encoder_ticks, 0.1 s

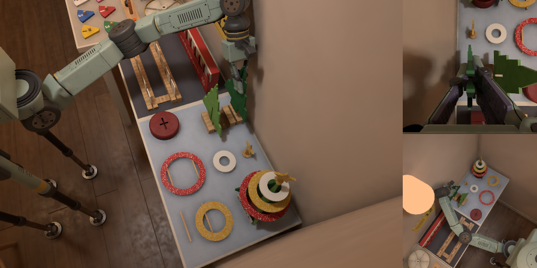R joints -23 102 62 54 72 100 48, 852 -149 201, 2 -50 -87, -100 -3 0, 4. Torso joints 515. Base. Camera 533 -574 859, 19 41 -89, 94 -34 4
1783,3205,2758,2659,2865,3189,2593,4,515,0,0,2048

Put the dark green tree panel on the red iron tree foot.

1774,3221,2749,2647,2856,3209,2600,0,515,0,0,2048
